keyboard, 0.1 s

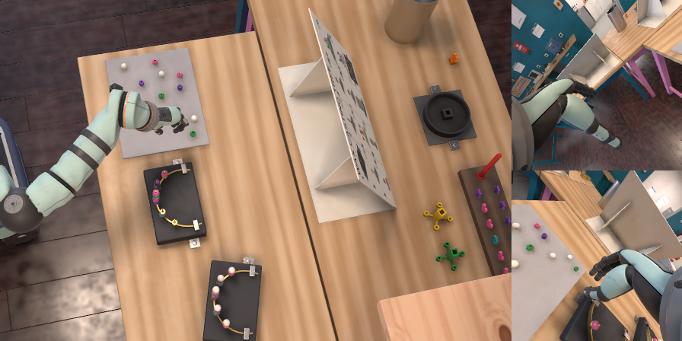R -33 1762 815, 0 100 0, 95 0 31, 21, tips 12 22 105, 20 56 105, 5 56 106. L -310 1559 1345, 0 100 0, -94 0 -34, 81, tips 13 10 103, 18 -89 104, 3 -90 105. Base. Camera 1874, 9 92 38, 100 -9 0

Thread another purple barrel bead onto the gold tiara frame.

R> d3 f7 w22 q1
